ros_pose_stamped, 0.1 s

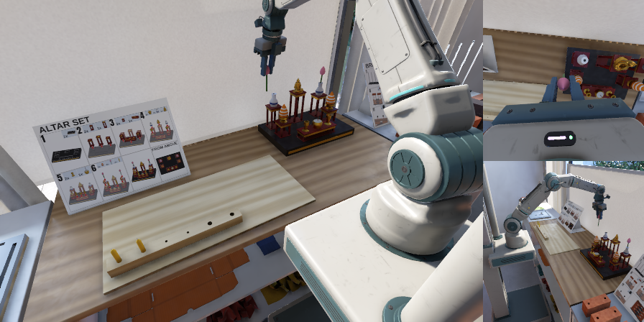R 722 -47 309, 19 4 -98, 18 -98 0, 23. Base. Camera -99 413 587, 74 -30 -60, -41 -91 -6
pose: {position: {x: 0.7218, y: -0.0469, z: 0.3087}, orientation: {x: -0.991, y: -0.092, z: -0.098, w: 0.010}}
gripper: {position: 0.0231}
base: {forward: 0.0000, left: 0.0000, turn_left: 0.000}

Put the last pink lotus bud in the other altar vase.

pose: {position: {x: 0.7521, y: -0.0893, z: 0.3139}, orientation: {x: -0.991, y: -0.091, z: -0.100, w: 0.009}}
gripper: {position: 0.0221}
